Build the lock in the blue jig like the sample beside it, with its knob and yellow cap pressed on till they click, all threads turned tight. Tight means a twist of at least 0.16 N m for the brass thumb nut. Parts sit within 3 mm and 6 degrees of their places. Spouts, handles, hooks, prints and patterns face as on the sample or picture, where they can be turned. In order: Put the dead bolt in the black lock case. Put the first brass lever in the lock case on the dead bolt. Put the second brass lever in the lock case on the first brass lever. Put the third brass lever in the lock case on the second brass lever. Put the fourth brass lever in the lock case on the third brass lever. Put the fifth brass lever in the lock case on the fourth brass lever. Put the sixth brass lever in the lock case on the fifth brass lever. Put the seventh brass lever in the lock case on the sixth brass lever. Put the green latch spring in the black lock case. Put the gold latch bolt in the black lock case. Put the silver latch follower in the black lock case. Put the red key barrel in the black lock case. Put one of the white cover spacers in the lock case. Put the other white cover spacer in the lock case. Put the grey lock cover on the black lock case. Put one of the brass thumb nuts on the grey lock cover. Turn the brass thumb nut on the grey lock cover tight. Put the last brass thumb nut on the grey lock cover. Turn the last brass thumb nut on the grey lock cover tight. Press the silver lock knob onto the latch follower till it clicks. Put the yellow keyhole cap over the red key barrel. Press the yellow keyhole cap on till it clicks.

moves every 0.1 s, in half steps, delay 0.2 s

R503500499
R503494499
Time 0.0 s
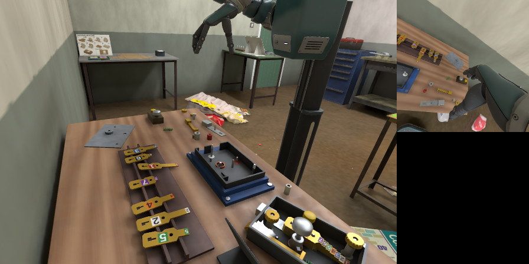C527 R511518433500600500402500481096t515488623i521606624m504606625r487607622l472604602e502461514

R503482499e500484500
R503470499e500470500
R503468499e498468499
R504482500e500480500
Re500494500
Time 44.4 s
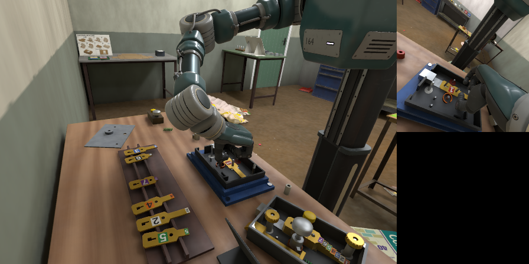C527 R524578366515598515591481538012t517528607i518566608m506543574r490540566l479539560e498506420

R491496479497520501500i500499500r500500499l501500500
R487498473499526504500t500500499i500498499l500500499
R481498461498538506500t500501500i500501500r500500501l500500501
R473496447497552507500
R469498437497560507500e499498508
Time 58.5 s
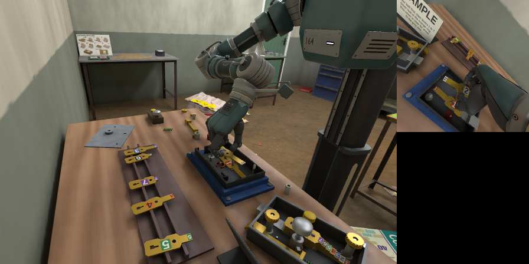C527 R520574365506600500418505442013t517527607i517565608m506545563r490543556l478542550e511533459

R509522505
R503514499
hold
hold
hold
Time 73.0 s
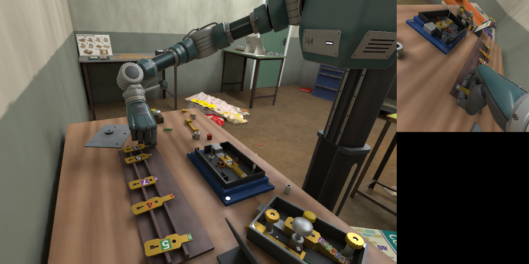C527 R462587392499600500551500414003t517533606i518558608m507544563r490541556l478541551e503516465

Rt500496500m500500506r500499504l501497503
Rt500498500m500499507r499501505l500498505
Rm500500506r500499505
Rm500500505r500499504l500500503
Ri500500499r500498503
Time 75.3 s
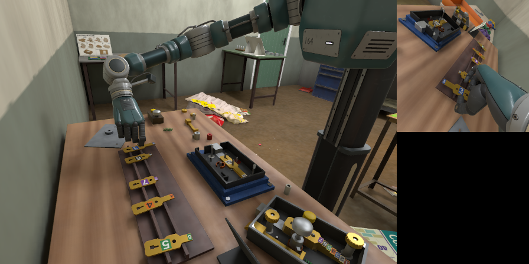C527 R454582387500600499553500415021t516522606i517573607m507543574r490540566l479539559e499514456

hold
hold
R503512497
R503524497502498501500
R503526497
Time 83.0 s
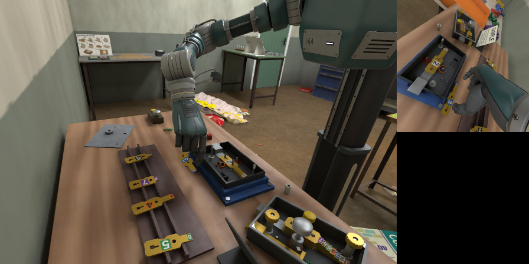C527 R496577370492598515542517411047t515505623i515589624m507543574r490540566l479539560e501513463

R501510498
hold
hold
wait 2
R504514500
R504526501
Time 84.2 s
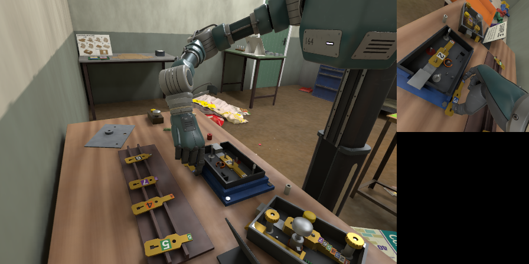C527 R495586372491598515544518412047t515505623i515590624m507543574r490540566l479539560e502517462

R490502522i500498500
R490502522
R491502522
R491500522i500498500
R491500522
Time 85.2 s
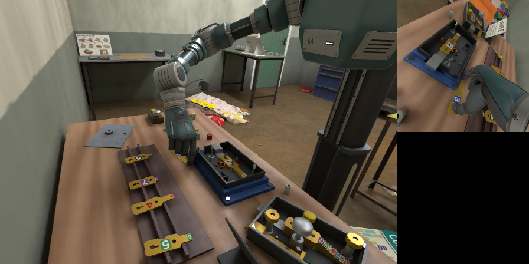C527 R490586383492599515544517412046t515505623i515588624m507543574r490540566l479539560e505516471

R497500507
R503498499
R504494495
R505488493
R504480495i500501500e494486500
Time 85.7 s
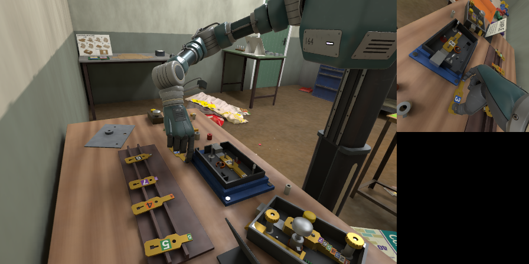C527 R489586385492599515544517412046t515505623i515588625m507543574r490540566l479539560e506516473

R503478497i500501499
R503478497
R503486497
hold
hold
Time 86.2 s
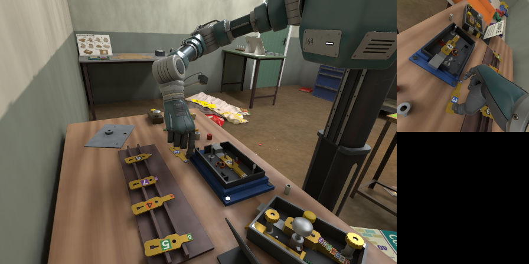C527 R489581385491599515544517412046t515505623i515589624m507543574r490540566l479539560e505513473

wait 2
R503480499t500503496i500494492
R503464499500502500500t500508489i501489484
R500462500500512500500t501511484i501489485
R500476500498524499500t501511487i501491491
R497492503496540499500t501509493i500497498
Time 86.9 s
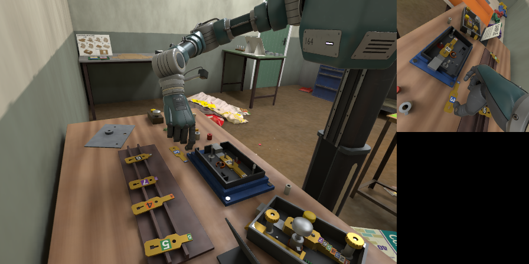C527 R489577385492599515543517411036t515510617i516579613m507543574r490540566l479539560e504511474

R497504503494552498500t500503498i500496500
R495510507494560500500t500501499i500499500
R496510505492564499500t500501499i501497499m500500499r500500499l500501499
R498512506491568501500t500501500i500499500m499500500r499500500l500501500
R496512505493568502500t500501500i500498500r500500499
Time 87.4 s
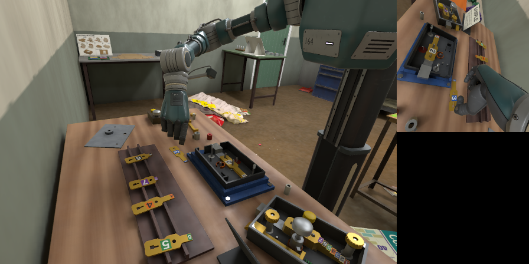C527 R488576386498599513505513401024t516519607i516573608m507543574r490540566l479539560e507512480

R496510505492568503500t500503499i500496499m500500499r500500498l500500499
R496510505492568503500t500501500i500500499m500500501r501500500l500499500e526526516
R498512506494568504500i500502500r500500501
R498512506494566504500m500500501l500500501
R498512506496560505500
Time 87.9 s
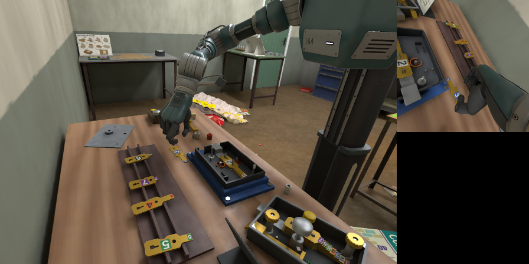C527 R486579388502600505449505414020t516522606i517570607m506543574r490540565l479539559e514517486

R499512504496552505500
R499522502498536506500
R500534500499522504500
R501534498
R503524499500504500500
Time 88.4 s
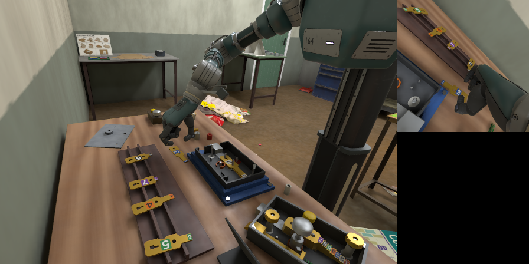C527 R485583389500600500417500444021t516522607i517573608m506543574r490540566l478539560e520527485

R503512499
hold
hold
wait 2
R503512499
R503524499
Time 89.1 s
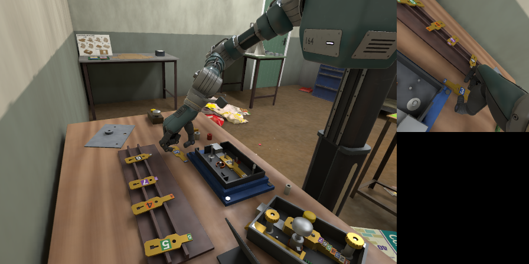C527 R485588389500600500416500446021t516522607i517573608m506543574r490540566l478539560e521530484

R503528499
R501518498
R501508498499500502500
hold
R503504499
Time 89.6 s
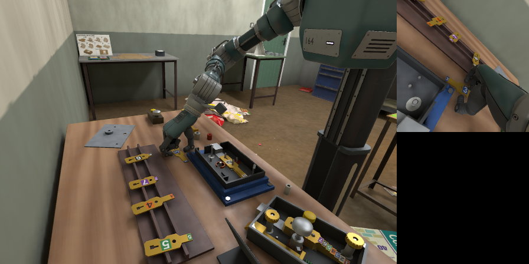C527 R485592389500600500416500446021t516521607i517572607m506543574r490540566l478539560e522532483

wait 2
Rt501505500i500496501
hold
Ri500496501
Ri501496500
Ri500495500
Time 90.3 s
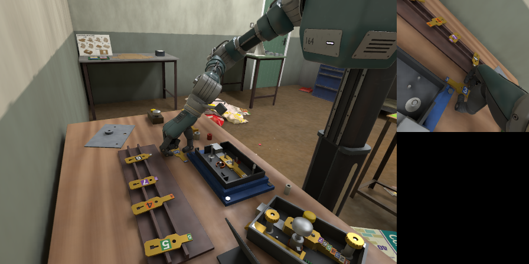C527 R485592388499600499416499446017t517524606i517570607m506543574r490540566l478539560e523532483

Rt500502500
Rt500502500i500496501
Rt500500499i500499500
Rt500503499i500497499m500500497r500500498l501500498
Rt501506498i501494498r500500497
Ri501494498m500500497l501500497
Rt501507498i501492498m500500497r500500497
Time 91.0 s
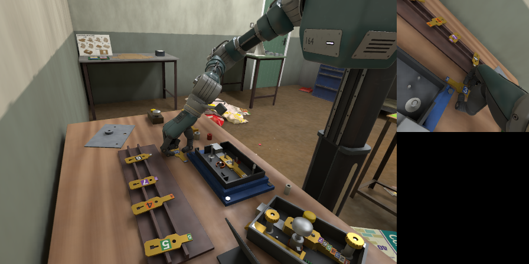C527 R485592388499600499416499446013t517526606i517566607m506543573r490540565l479539559e523532483

Rm500500497r500500497l501500497
Rm500500497
Rm500500497r500500497l500501498
R504502501m500500497l500500498
R504486500e492488503
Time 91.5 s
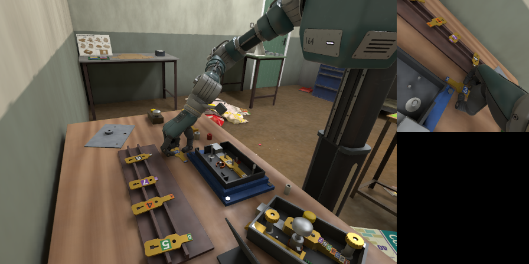C527 R485592388499600499416499446012t517527607i517566608m506543568r490540561l479539555e523532483

R507466498m500500497r500501497l500501498
R516440491
R532428484501502498500
R548430476i501493496m500501498r500501499l500501499
R558446473501504496500
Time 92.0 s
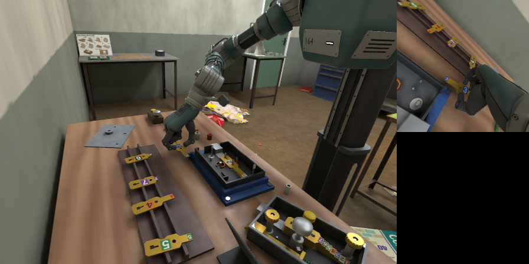C527 R487584388499600500416499446012t517527607i517565608m506543564r490541557l479541552e521530484

R552468475
R540482479501502496500m500501500r499501499l500501499
R534490483501502498500e492506482
R536492484501502498500
R545492477501502498500
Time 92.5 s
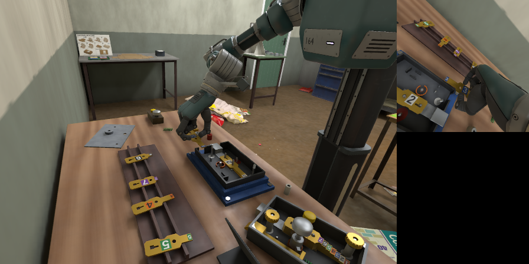C527 R498574382502600500414502449013t518527607i517565608m506545563r490542556l478542551e519531479

R556492470501502496500
R556496472501504496500
R545498479
R532498484501502498500
R529500486
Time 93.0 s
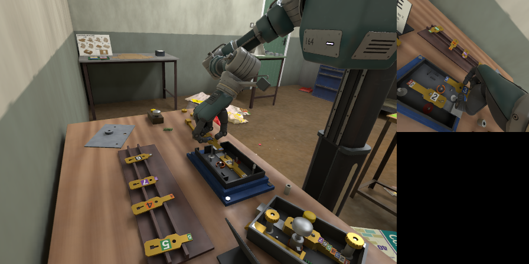C527 R510573377504600501413504451013t518527607i517565608m506545563r490542556l478542551e518535472

R542506480499502497500
R556512472499504497500e508526462
R555522474
R540532479501502498500
R523532490
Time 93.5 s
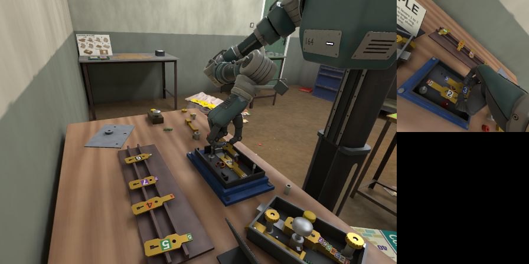C527 R520574372506600500412505453013t518527607i517565608m506545563r490542556l478542551e519540465

R510522495
R503510499
hold
hold
hold
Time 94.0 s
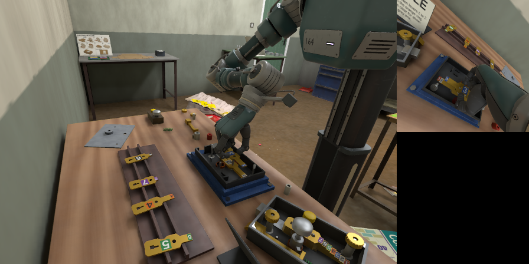C527 R524580370507600500412506453013t518527607i517565608m506545563r490542556l478542551e522544462

Rt499507496r500501500
hold
hold
R503506499502498501500
R503510499
R503514499
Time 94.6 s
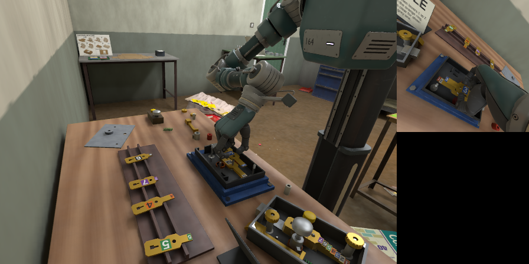C527 R524580370507600500412506453013t517527607i517566608m506545563r490543556l478542551e522544462

R503512499
R503510499
hold
R503502499
hold
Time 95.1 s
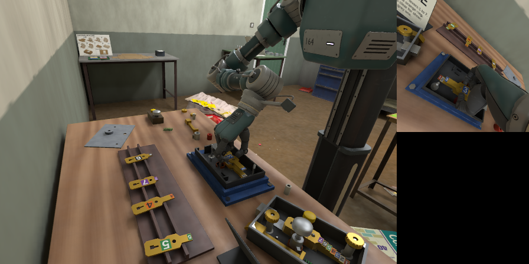C527 R524582370507600501412506452013t517527607i517566608m506545563r490543556l478542551e523545462

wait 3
R501502496501498498500
R501504496504498495500
R501504498505500493500
R501504498505500493500
R501504498504500495500
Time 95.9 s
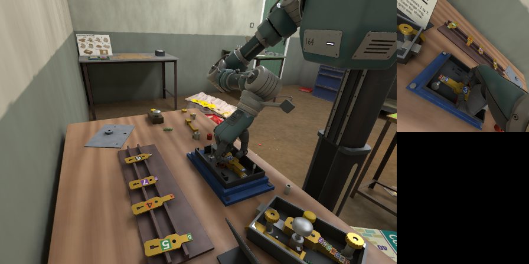C527 R524583370509600502413509452013t517527607i517566608m506545563r490543556l478542551e522545462

R501504498504500495500
R501504498504500495500
R499504497505500493500
R499504497507500494500
R499504497507500494500
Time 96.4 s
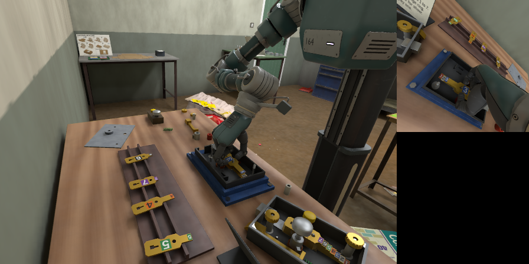C527 R524584370514599505413514452013t517527607i517566608m506545563r490543556l478542551e522545461

R501504498
hold
hold
hold
hold
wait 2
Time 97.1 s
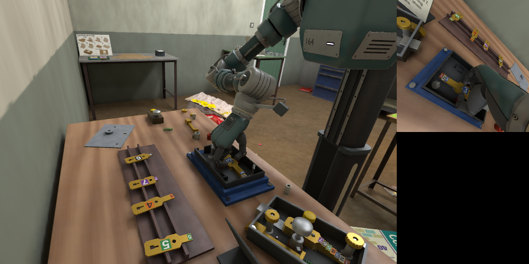C527 R524585370518598509414520453013t517527607i517566608m506545563r490543556l478542551e521544459

Rt500503499i501496499
Rt501500500i500499500
Rt500499500i500501500
Rt500498500i500502500
R503500497500500500500t499497500i499503500
Rt499496501i499504500
Rt499495500
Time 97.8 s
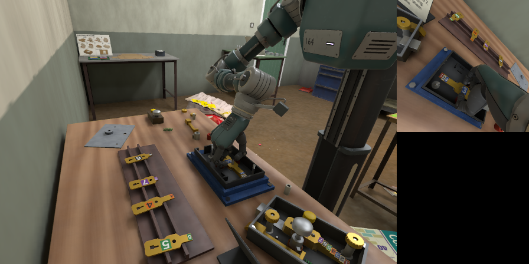C527 R523585370518598509414520453014t517526607i517566608m506545563r490543556l478542551e521544459

hold
hold
Rt500498500
hold
hold
hold
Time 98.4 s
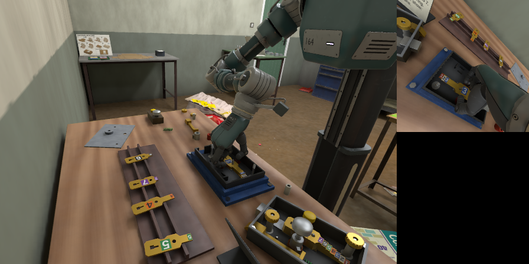C527 R524585370518598509414520453022t516521606i517570608m506545563r490543556l478542551e521545459

R503502499t501500500
Rt500501500
hold
R501502498
hold
Rt501501500
R503502499
R503492499t501499500i500502499m500499505r500500503l500500502
R503472499t500499500i500502500m500498507r500500504l501498505e488488498
R497460492499494502500i500502500m500498507r500499504l501497506
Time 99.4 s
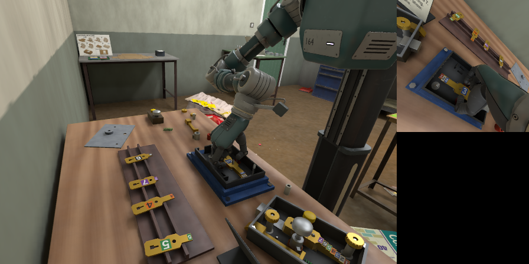C527 R523585370518598509414520453021t517522607i517570608m506545563r490543556l478542551e521545459

R487460484499484502500m500500506r500498506l500498503
R474468473499470504500m500500505r500497504l500500502
R459476461498456506500r500498503l500500502
R448484452496444505500r500500502
R441490447494438504500r500500502
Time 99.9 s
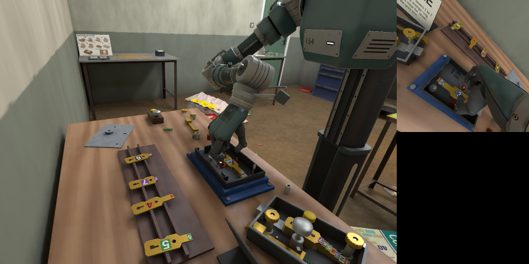C527 R521578368516598510419519444022t517521607i517573608m506543572r490541563l478540556e517540457

R438494444492436503500l501500501
R438498444492436505500l501500501e463454484
R438500444492436505500
R440500445490434503500l500499501
R438500444491434501500
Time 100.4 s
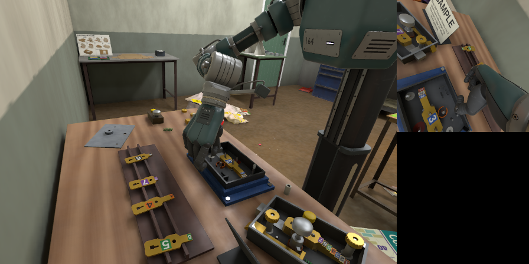C527 R505575355506599512457513410022t517521607i517573608m506543574r490540566l479540559e507530454

R438500444489436500500
R437502446489436500500
R437504446491436501500
R440506449491440501500
R451506455492446499500
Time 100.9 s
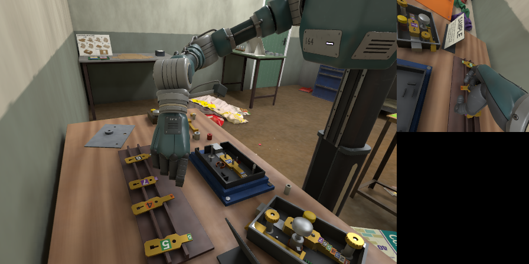C527 R489576341500600506512506401022t517521607i517573608m506543574r490540566l478539560e501521442

R465514467494460498500
R480528479496474499500
R490534492497488501500e509498461
R498528499499496502500e503494482
R499516502e499494491
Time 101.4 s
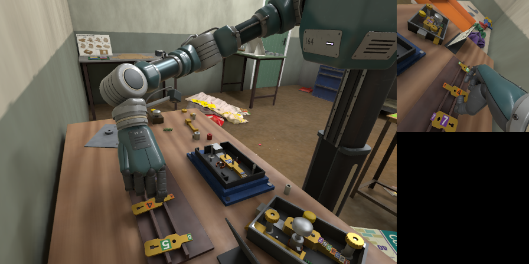C527 R478579331500600500550500413022t517521607i517573608m506543574r490540566l478539560e503520420

hold
hold
hold
hold
hold
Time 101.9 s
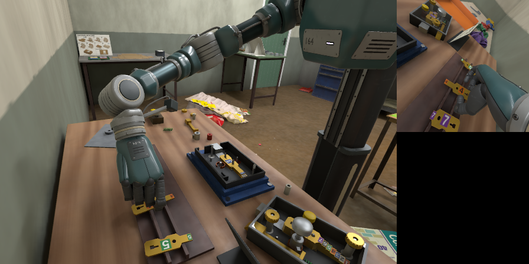C527 R477583331499600500552500414022t517521607i517573608m506543574r490540566l478539560e503519418

hold
hold
R502498501
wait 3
R504510500
R504520500e504502491
R506524500e504500491
R502518501e502498490
R502510501e503500493
Re502500494
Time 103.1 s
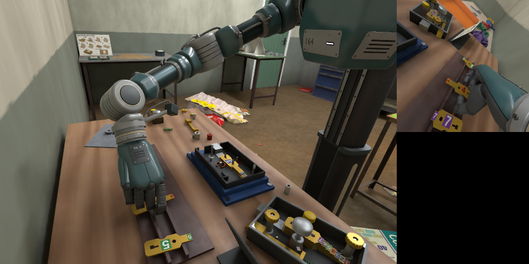C527 R477586331499600500552500414022t517521607i517573608m506543574r490540566l478539560e503519418

hold
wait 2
Rt500505500i500495500
hold
Ri501495500
Ri501495500
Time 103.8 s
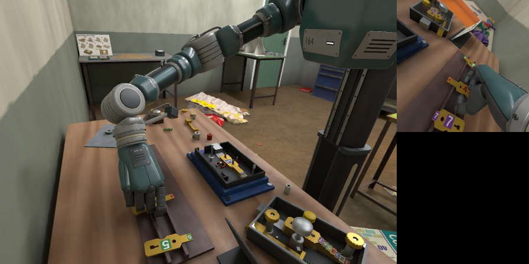C527 R477587331499600500552500414019t517523606i517570608m506543574r490540566l478539560e504519417

Rt501502500i501495500
Ri501495500
Rt500499500i500499500
Rt500501499i500497498m500500499r500500499l501500499
Rt500505498i500495497m500500497r500500497l501501497
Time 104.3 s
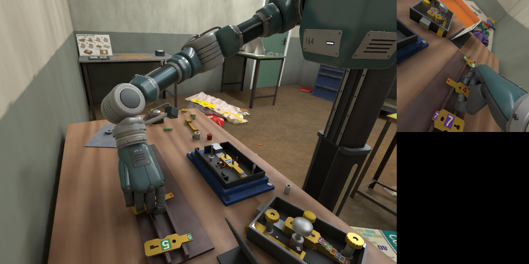C527 R477587331499600500552500414013t517525606i518565608m506543574r490540566l478539560e504519417

Rt501507498i501494497
Rt500506498m500500497r500500497
Rm500500497r500500497l501500498
Rm500500497l501500498
Rm500500497r500500497l500500498
Rm500500497r500500497l500500498
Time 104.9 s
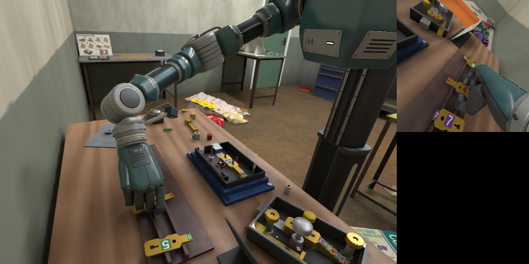C527 R477587331499600500552500414013t517527607i518565608m506543570r490540562l479540556e504519417

R504498500
R504482500m500500497r500501497l500501498
R504466500500502500500
R510458506500510500500
R521466517502520501500m500501498r500501499l500501499
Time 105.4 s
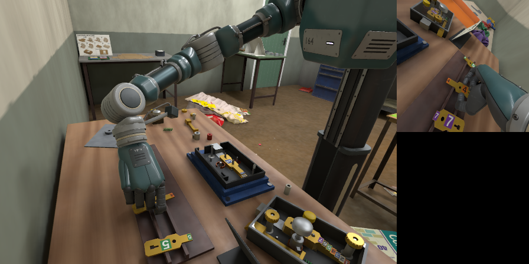C527 R477587331500600500552500414012t517527607i518565608m506543566r490540559l479540553e503519418

R535476531502534501500
R547482539502546501500e480486595
R559486548503556499500m500501499r499501499l500501499
R564486550503560499500
R566486551501562496500
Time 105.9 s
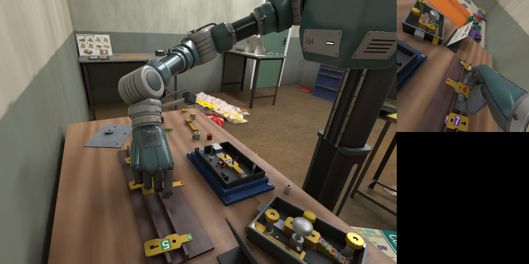C527 R483579336499600501532502405013t517527607i518565608m506544563r490541557l478541552e499516434

R568488552501564496500
R568490552503566497500
R567492549503566497500
R564494550503566497500
R564498550503566499500
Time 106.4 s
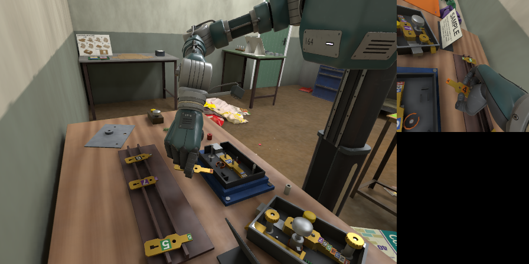C527 R499576350501600503479503402013t517527607i518565608m506545562r489542556l478542551e499515454

R563498552503566499500
R562498552503566499500
R559500548501560496500
R553502542501554496500
R540510530503540499500
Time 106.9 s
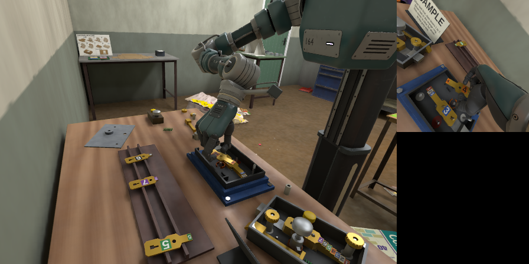C527 R514575363505600502430505429013t517527607i518565608m506545562r489542556l478542551e508528461

R529520520503526499500
R516524508503514499500
R507522503
R503512499
hold
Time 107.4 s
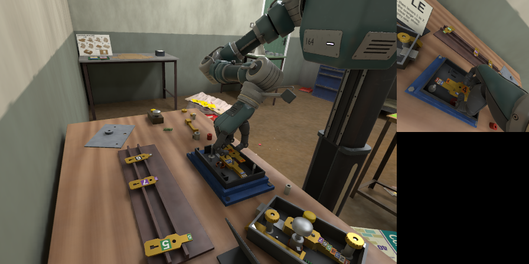C527 R523578371507600500411506455013t517527607i518565608m506545562r489542556l478542551e515537461

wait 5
R501500496
hold
hold
hold
R503506499496498499500
